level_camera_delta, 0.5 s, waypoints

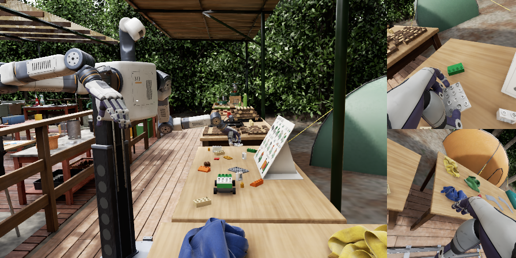R -255 112 910, 0 100 0, 88 0 -48, 96, tips 15 -12 123, 21 106 124, 4 106 125, -13 107 122, -28 104 102. L 265 398 1877, 28 93 -23, -65 0 -76, 36, tips 15 -12 111, 15 -81 113, 6 -45 62, -10 -42 56, -22 -42 51. Base. Camera 468, -1 15 99, 100 4 0

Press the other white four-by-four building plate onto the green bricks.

R500500500 L450494295499542501485t500490498i501510498m500500500r500500501l501501501 B500500500
